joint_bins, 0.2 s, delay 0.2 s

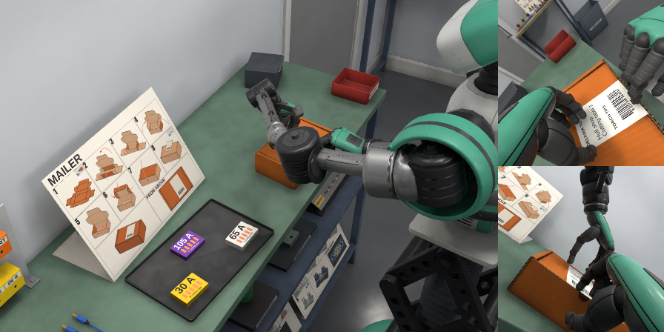R joints -18 25 -30 119 123 31 -109, 423 -97 948, 66 9 -75, 74 10 67, 22, tips 15 17 125, 17 65 125, 7 43 74, -10 40 66, -21 39 59. L joints 72 6 -83 50 102 -58 -57, 532 -90 972, 1 1 -100, 0 100 1, 41, tips 15 -19 125, 21 -75 126, 5 -74 126, -12 -73 122, -27 -75 109. Torso joints 391. Base. Camera -206 1082 2043, 45 -61 -65, -81 -59 -1

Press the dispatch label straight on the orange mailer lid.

119 127 134 129 121 122 132 69 128 128 128 127 135 129 128 128 128 128 128 128 128 128 128 125 141 128 141 128 129 127 97 128 128 128 128 128 128 128 128 128 128 128 128 128 128 128 128 128 128 128
